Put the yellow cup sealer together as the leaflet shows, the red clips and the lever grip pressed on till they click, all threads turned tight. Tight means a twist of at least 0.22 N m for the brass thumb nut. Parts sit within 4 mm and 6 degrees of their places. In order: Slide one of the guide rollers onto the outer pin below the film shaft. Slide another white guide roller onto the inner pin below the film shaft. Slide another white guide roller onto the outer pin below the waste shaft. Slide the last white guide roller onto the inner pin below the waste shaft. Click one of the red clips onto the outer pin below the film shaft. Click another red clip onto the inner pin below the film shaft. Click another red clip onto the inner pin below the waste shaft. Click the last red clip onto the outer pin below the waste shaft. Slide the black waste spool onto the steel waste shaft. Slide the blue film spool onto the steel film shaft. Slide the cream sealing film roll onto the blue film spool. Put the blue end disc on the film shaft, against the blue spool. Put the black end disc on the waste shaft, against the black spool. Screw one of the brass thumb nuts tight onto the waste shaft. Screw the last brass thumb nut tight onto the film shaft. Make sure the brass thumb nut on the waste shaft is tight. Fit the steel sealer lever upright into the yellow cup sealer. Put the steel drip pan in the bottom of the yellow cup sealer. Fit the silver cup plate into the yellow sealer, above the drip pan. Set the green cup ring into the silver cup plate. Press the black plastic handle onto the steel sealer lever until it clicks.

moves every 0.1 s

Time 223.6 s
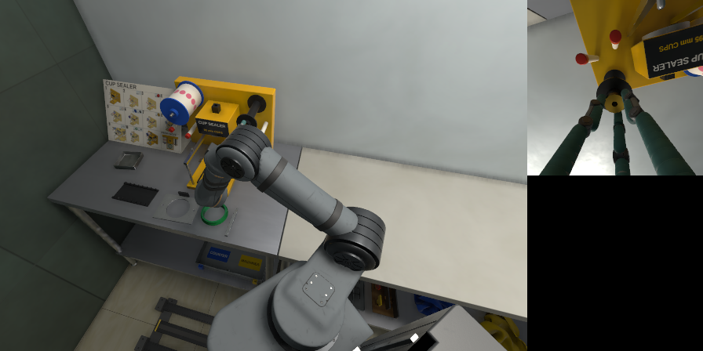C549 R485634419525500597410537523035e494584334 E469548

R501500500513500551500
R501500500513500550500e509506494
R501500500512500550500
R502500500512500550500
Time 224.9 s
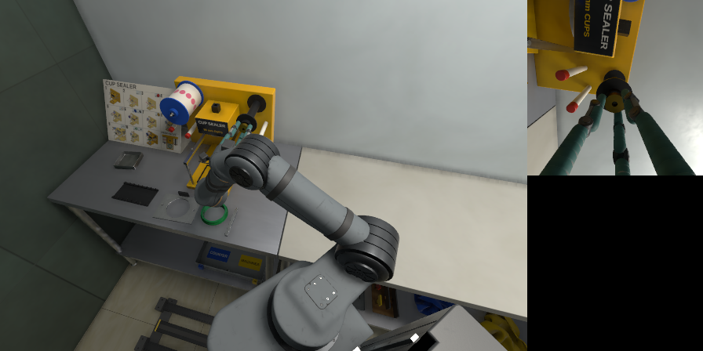C549 R485634419525500597421443520036e498587331 E469548

R500501500487501448500
R499500500486500447500
R499500500486500447500e494495504
R500500500487500448500
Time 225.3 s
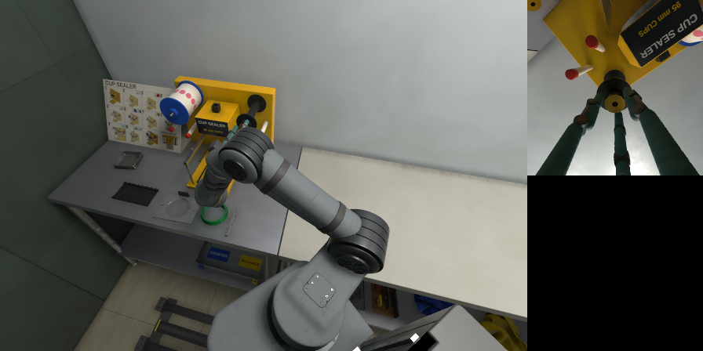C549 R485634419525500597405520524045e495585333 E469548

R500500500487500448500
R500500500486500448500
R499500500486501447500
R500500500487501447500
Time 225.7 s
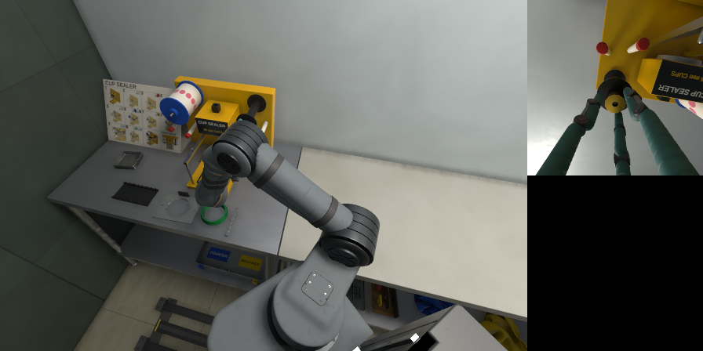C549 R485634419525500597449585513045e492582335 E469548

R500500500487500448500e493497504
R500500500487500448500
R500500500486500447500
R499500500486500447500
